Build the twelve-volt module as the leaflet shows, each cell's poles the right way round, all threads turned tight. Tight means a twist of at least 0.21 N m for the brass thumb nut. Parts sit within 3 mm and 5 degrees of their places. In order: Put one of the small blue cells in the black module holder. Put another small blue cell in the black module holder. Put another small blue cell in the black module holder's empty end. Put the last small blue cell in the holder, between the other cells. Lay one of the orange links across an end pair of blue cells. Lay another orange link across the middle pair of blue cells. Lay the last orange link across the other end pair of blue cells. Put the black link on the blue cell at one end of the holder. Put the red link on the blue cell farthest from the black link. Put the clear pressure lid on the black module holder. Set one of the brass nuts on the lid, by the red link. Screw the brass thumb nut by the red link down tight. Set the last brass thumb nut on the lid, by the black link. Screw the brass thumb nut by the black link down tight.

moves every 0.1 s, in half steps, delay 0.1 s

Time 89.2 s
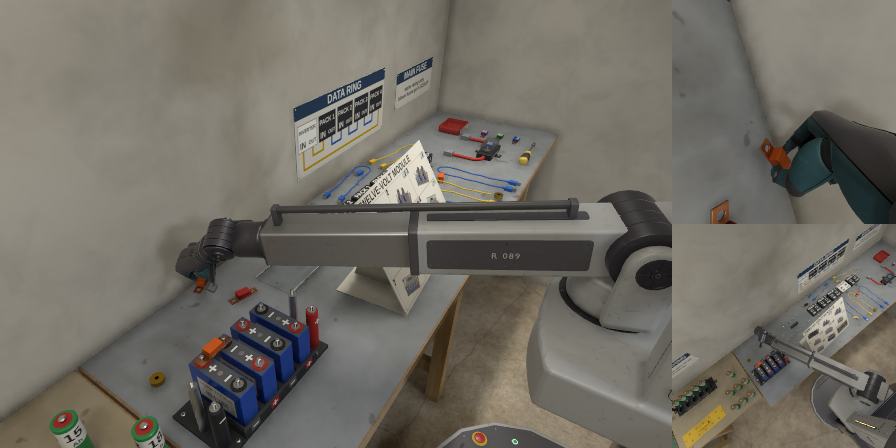C534 R418674458508590543402500519000t514534622i515565623m507532572r492528566l483531557e466624430

R508392491t501516494i502486497m500501498
R520398474500504500500t502518493i503484496r500501498
R534408454500508500500t503520492i503482495r500501498
R547424436500512500500t503521491i503480494
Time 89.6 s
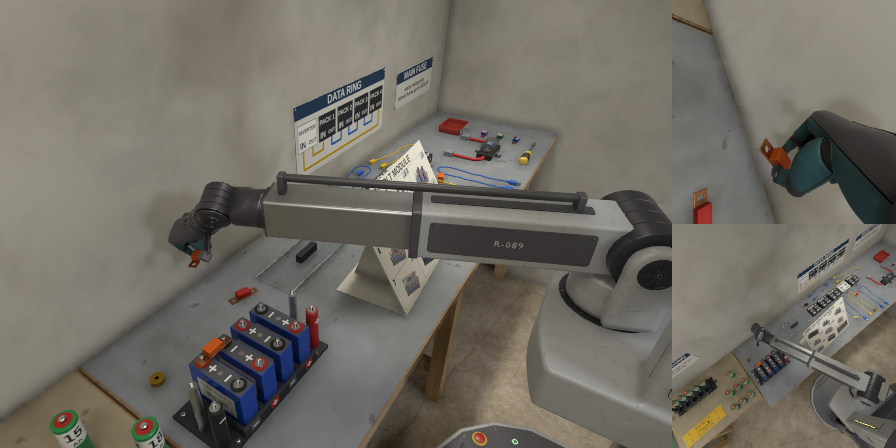C534 R423651451509590543402500521000t514535622i516565623m507533570r492529564l483531556e471605424

R558438424500514500500t503520491
R564448416500514500500
R566456412499514499500
R567470407500516497500
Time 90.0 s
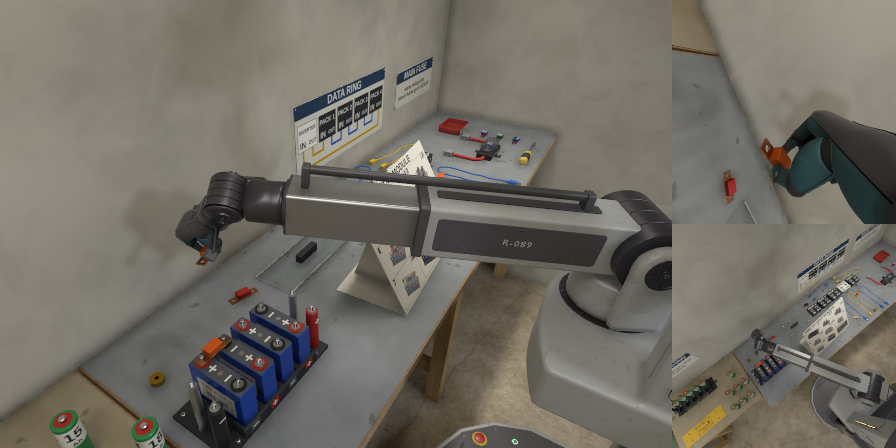C534 R436639432513590541405499531000t514535621i516565623m507533570r492529564l483531556e482594406

R569482406501516499500
R568504405500516500500
R568522405499516499500
R567534407499516499500
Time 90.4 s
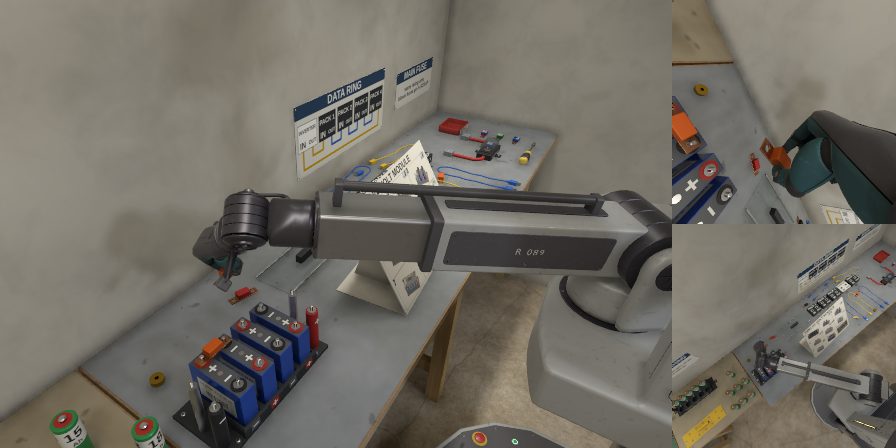C534 R452639411518590540409499542000t514535621i516565623m507533570r492529564l483531556e494595386

R567538410499514499500
R563542414500514497500
R554548425500512497500
R534556454499508499500
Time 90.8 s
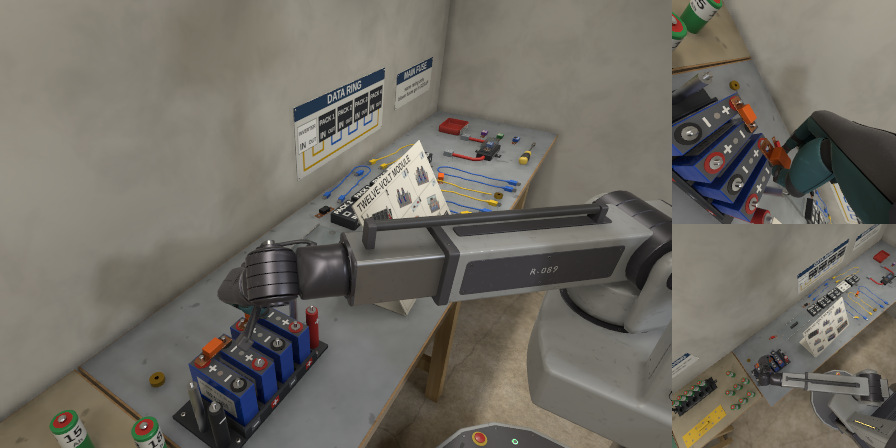C534 R466648392522590538414499551000t514535621i516565623m507533570r492529564l483531556e504602369

R515558478
R505538493499502499500
R500514500
Rt503516494i502483496m500500499
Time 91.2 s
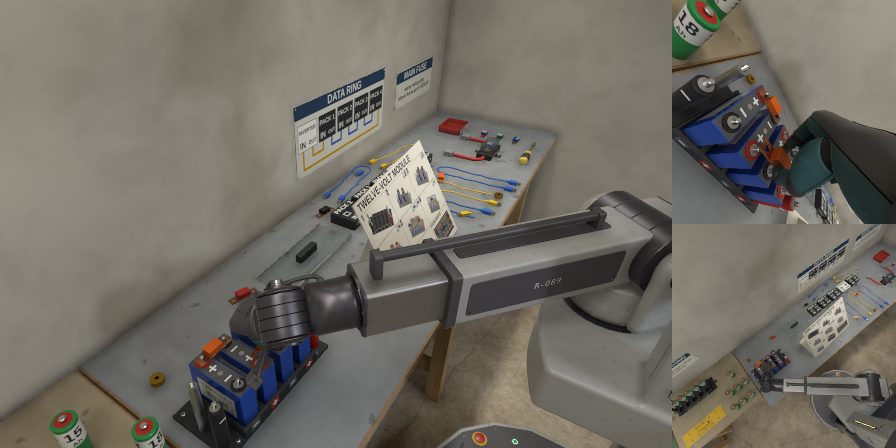C534 R468656389523590538415500553000t514535621i516565623m507533570r492529564l483531556e505609366

Rt502510497i501490498
Rt502508498i501492499
hold
Rt501508497
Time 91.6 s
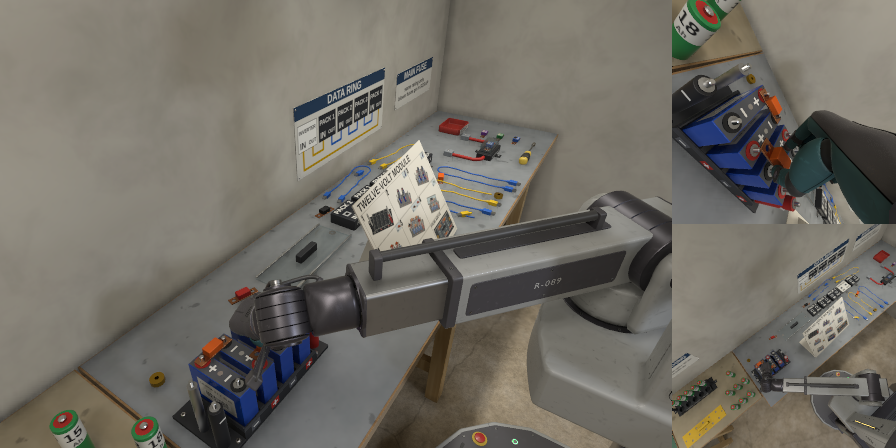C534 R468656389523590537415500553000t514534622i516566623m507533570r492529564l483531556e505609366

Rt501509497
R500502503
R501510504499500501500
R503516506498500504500
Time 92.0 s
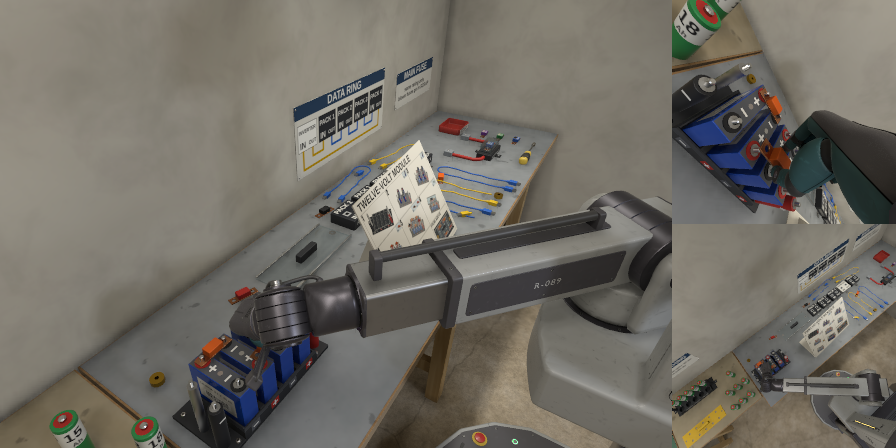C534 R468658389523590537415500553000t514534622i516565623m507533570r492529564l483531556e506610366

R501512504
hold
hold
R500500503
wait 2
R498508504
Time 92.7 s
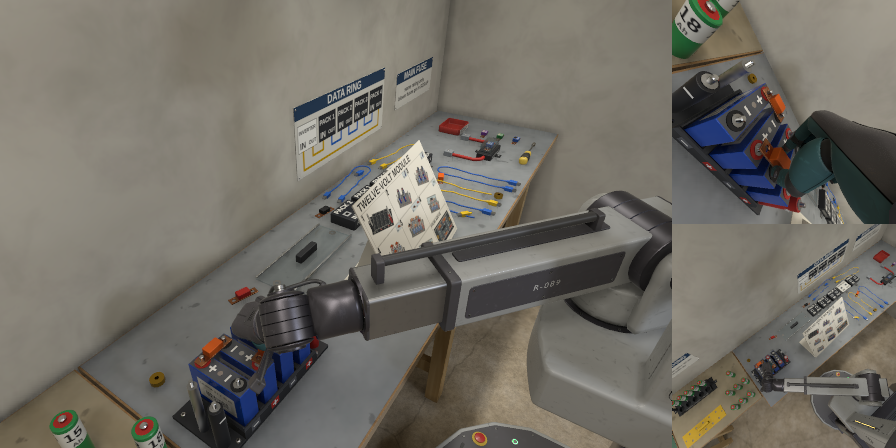C534 R468659389522590537415499553000t514534622i516565623m507533570r492529564l483531556e506611367

R498514504
R498516504
R500516503
R500512503
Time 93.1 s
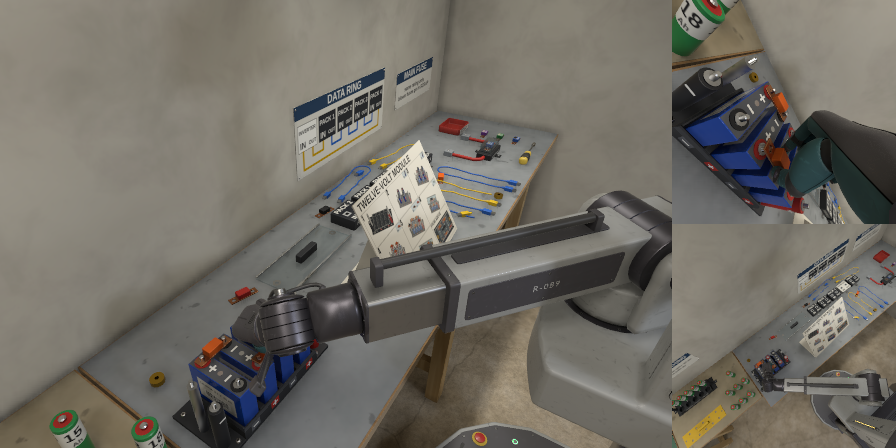C534 R468662390522590537415499553000t514534622i516565623m507533570r492529564l483531556e506614367

hold
Rt502511496i501492498
Rt502513495i501489497
Rt502515494i501487497
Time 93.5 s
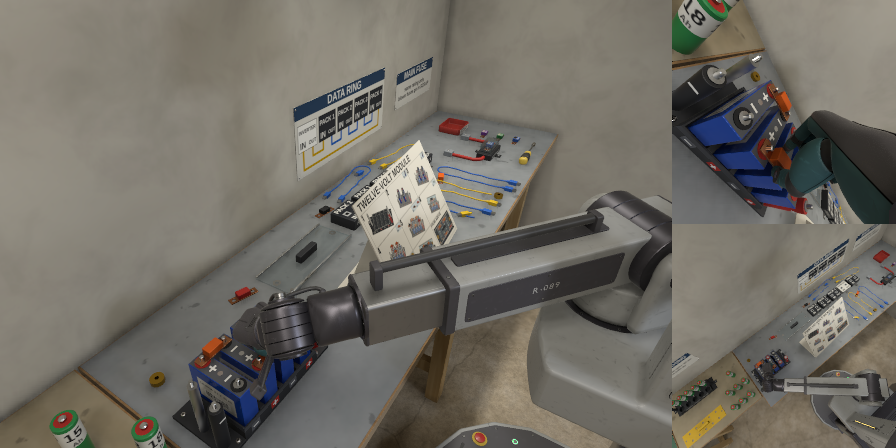C534 R468663390522590537415499553000t514534622i516565623m507533570r492529564l483531556e506614367

Rt502516493i502484496
Rt503518493i503482496
Rt503519492i503479494
Rt502515494i502484496
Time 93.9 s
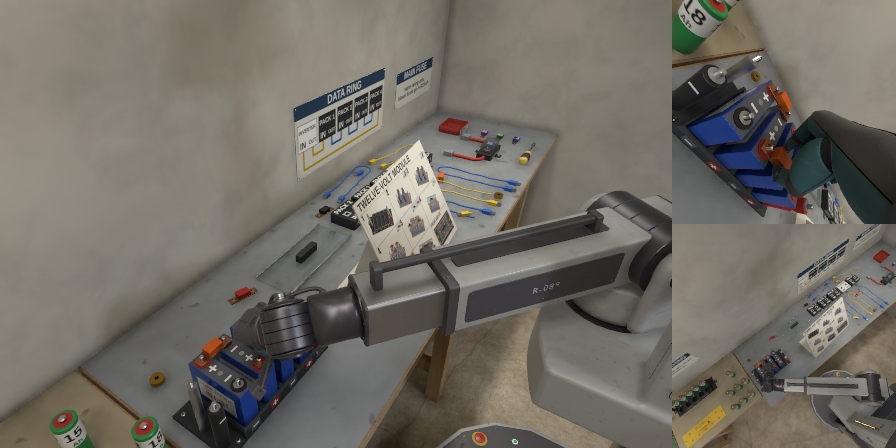C534 R468663390522590537415499553000t514535621i515565623m507533570r492529564l483531556e506614367

Rt501505498i501495499r500500499
R498500504t500499500i500501500r500500501
Ri500501500r499500500
R496500504i500501500r500500499
Rt500500499i500501500r500500499
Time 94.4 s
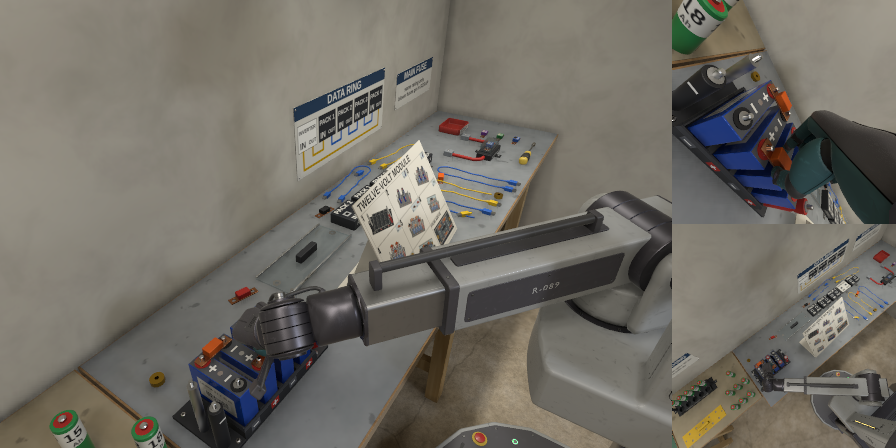C534 R468663390522590537415499553002t514532622i515567623m507533570r492529565l483531556e506614367

Rt500498499i500504500m500500501r501500500
R498500504i500503500r500500501
Rt501498500i500501500
Ri500498500
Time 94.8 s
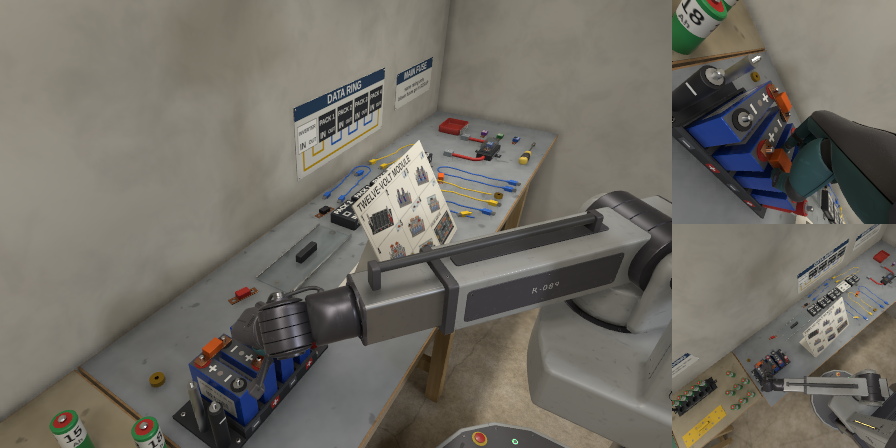C534 R468663390522590537415499553006t514530621i515570623m507533570r492529565l483531556e506614367

Rr500500499
R500494503i500498500m500500501r499500500l500500501
R500470503t500497500i499500500m500502505r500501506l500499505
R500444508i500501500m499502507r500501507l500500509
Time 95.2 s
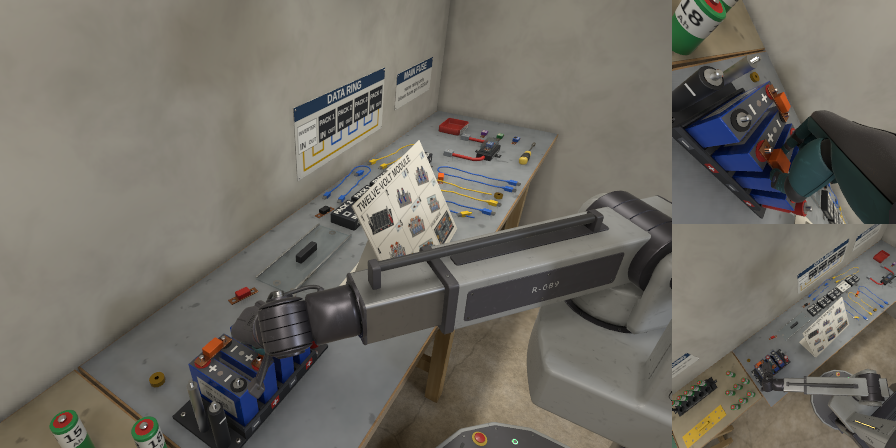C534 R468660390522590537415499553006t514529621i515568623m507533572r492529567l483531558e506612367

R506434537497500503500t501497500i500502500m499500509r500501505l500501510
R517438570494498503500m499502509r500501503l499501505
R523452595493496501500m500502506r499501503l499501504
R525468609494494503500m500503505r499501503
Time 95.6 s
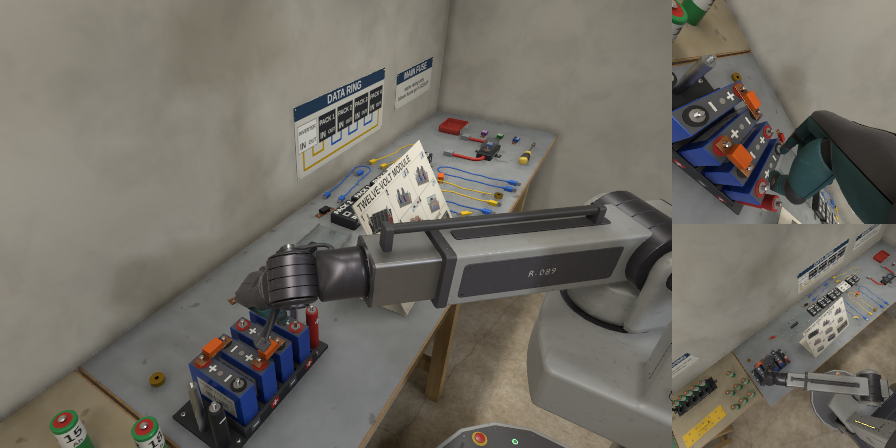C534 R471647403520592534414500552011t515526621i515570623m506535582r492530573l482532566e511600380

R526478613494494503500r499501503
R526482616494494503500r500501503l501501502
R526484616493494504500m500500502
R528484615493494504500
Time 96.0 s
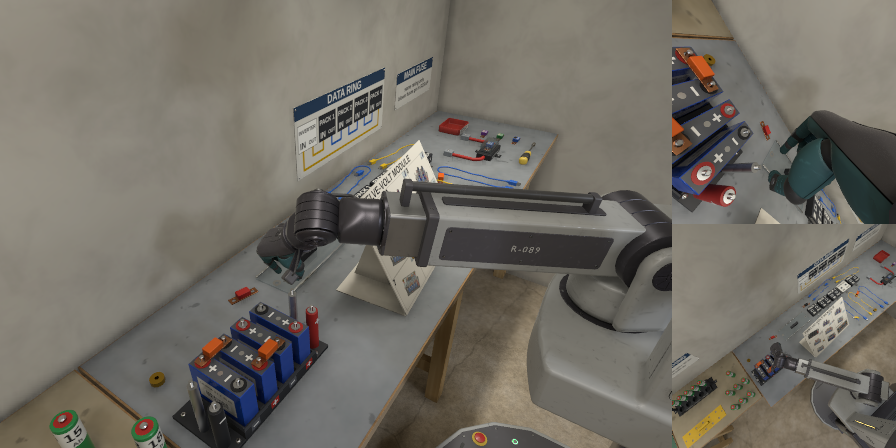C534 R476643428516594529412501547012t515526621i515570623m506537585r491532577l482533568e519596403

R528484615496494504500l500500501
R526484616496494504500m500500501l500500501
R526484613494494503500
R528484615494494503500l500500501
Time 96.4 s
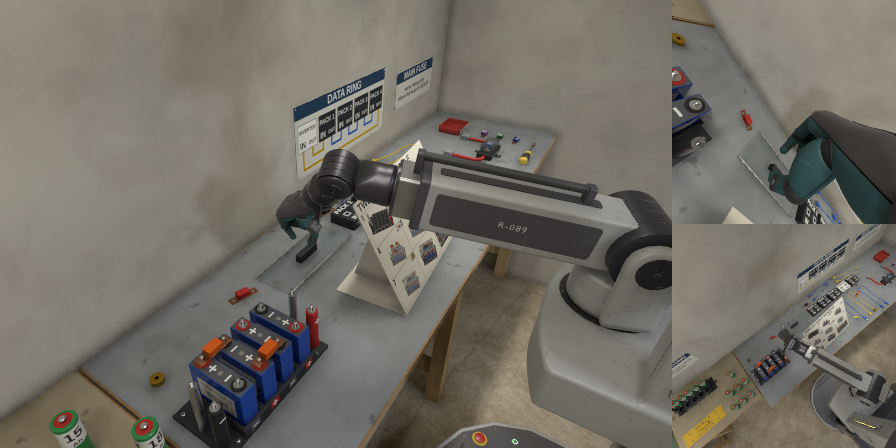C534 R483638456512596524409501542012t515526621i515570623m506536587r491532578l482532569e526593426

R528484618494494505500
R525484612494494505500l500500501
R522486593496496504500
R517490570497498503500
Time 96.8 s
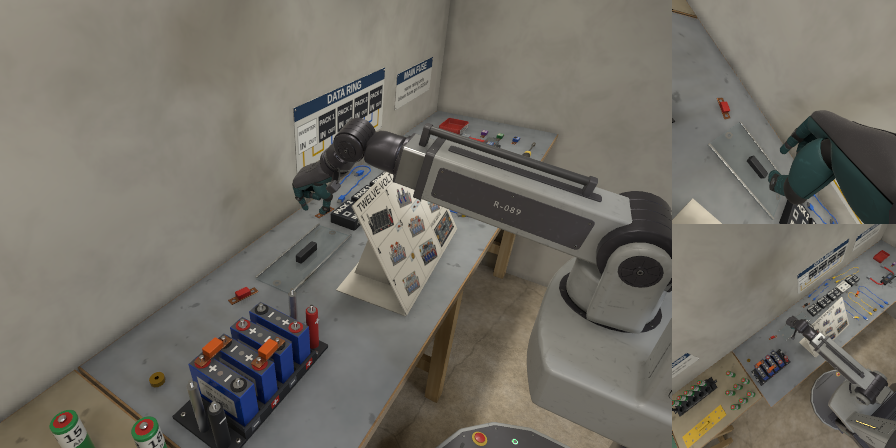C534 R488635478508598520408499539012t515526621i515570623m506536587r491532578l482532570e532590447

R509494540
R502498514
R500500503
hold
hold
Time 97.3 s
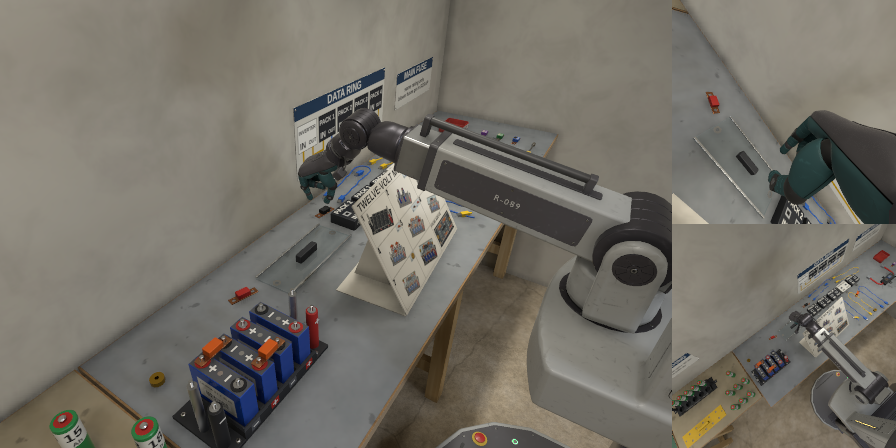C534 R489635481508598520408499539012t515526621i515570623m506536587r491532578l482532570e533589452

Rt500498501i500502501m500500501
Rt500491502i501511500m499505508
Rt500479503i502521499m498525528
Rt500471501i506528497m499545534
Rt500472499i507524496m501554527
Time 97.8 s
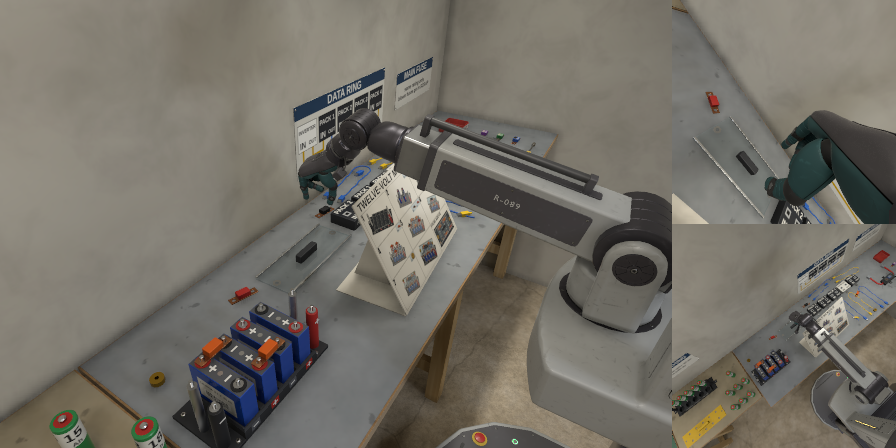C534 R489635481508598520408499539050t515508624i517589623m505557612r491532578l482532570e533589451

Rm502546511
Ri503506498m501529501
hold
hold
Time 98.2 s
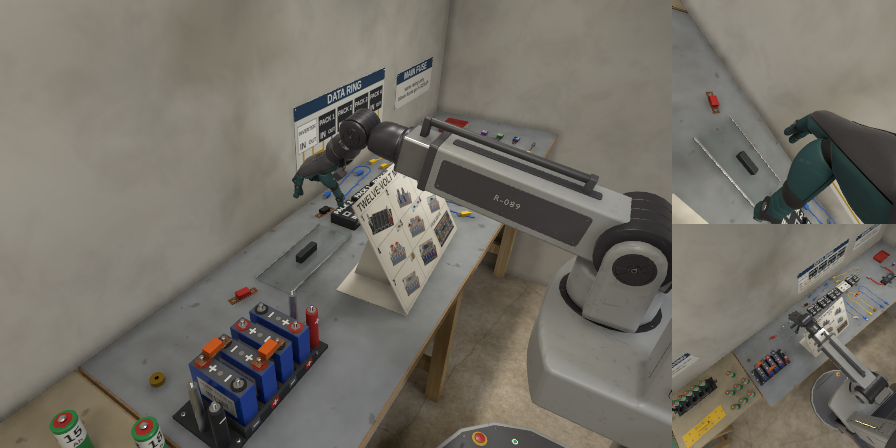C534 R489635481508598520408499539093t515490622i523603619m506603623r491532578l482532570e533589451

Rm500502500 B500497500
B500489500
B500477500
B500466500
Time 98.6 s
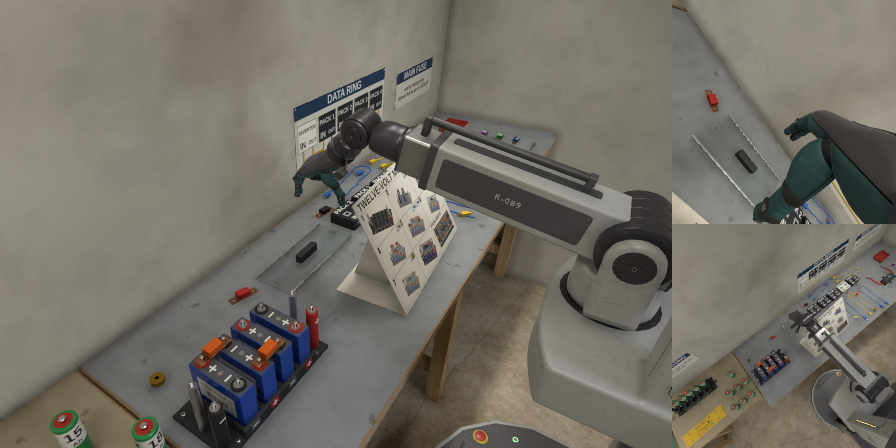C534 R491635485508598521408499539093t515490622i523603619m506605623r491532578l482532570e536589456

B500456500
B499448500
B499442499
B500439499
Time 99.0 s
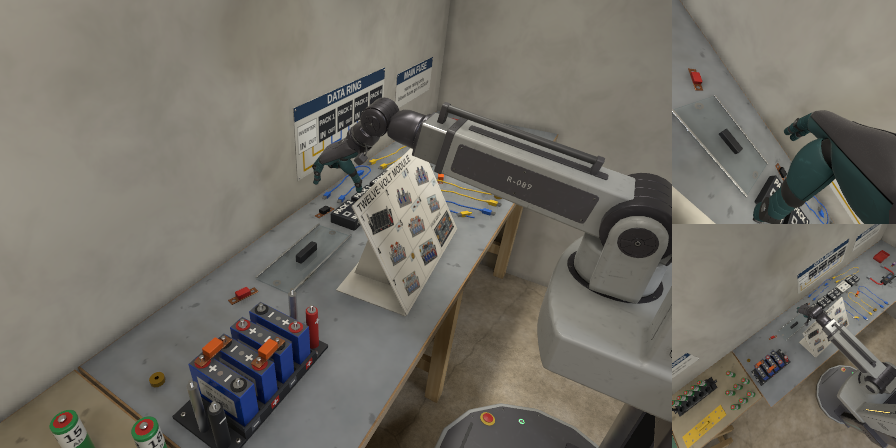C534 R504635504508598520408499539093t515490622i523603619m506605623r491532578l482532570e549589475

B500436500
B500437500
B499441500
B499447500
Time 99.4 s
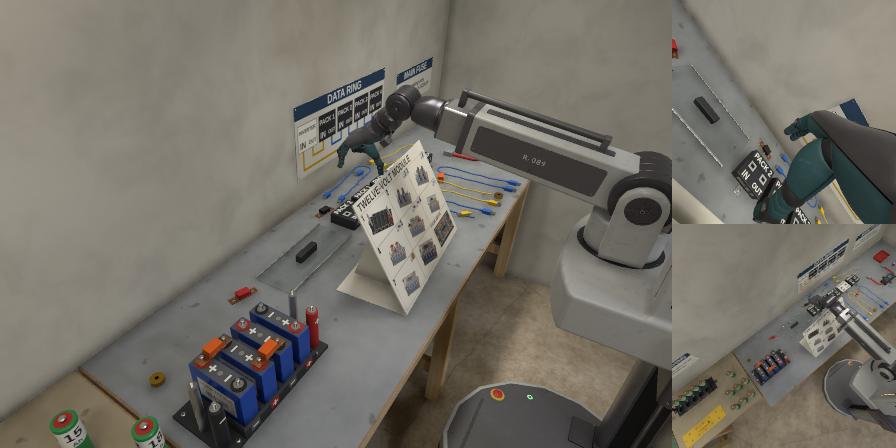C534 R520635527508598520408499539093t515490622i523603619m506605623r491532578l482532570e564589497

B500454500
B500463500
B500475500
B500486500
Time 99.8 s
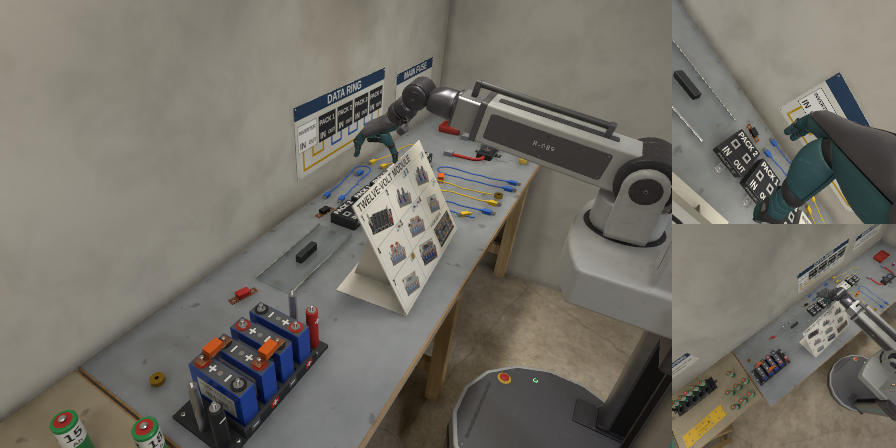C534 R529635541507598520408499539093t515490622i523603619m506605623r491532578l482532570e573589511

hold
hold
hold
hold
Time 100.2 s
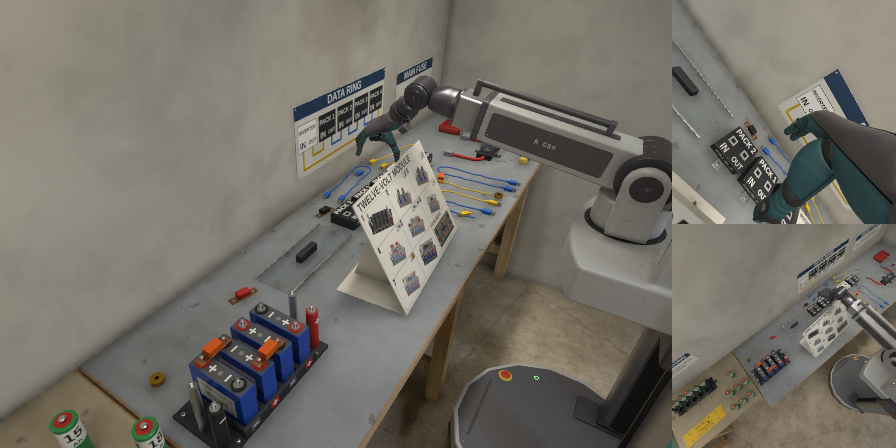C534 R529635541508598520408499539093t515490622i523603619m506605623r491532578l482532570e574589512

hold
R519486524497498500500t500504500i500497501m500496500
R539472546496498501500t500507500i500494502m500493500
R559458568496496501500t500510500i500491503m500490500
